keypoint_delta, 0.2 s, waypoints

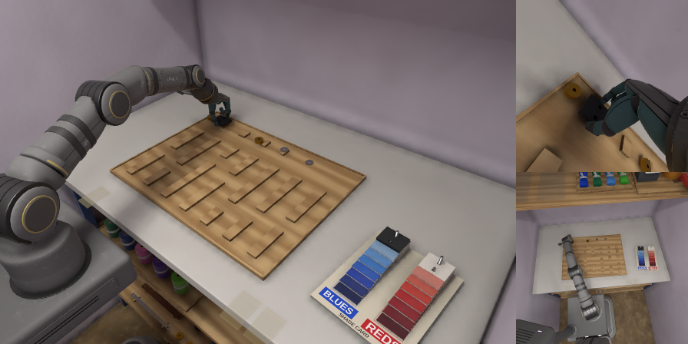R -141 622 1075, 1 100 1, 65 -1 76, 23, tips 13 14 104, 13 63 105, 5 36 58. Base. Camera 651, -2 62 79, 100 4 0

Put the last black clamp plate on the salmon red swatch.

R500469499509499512489500489t501516497i501485497m500500498 B500500500
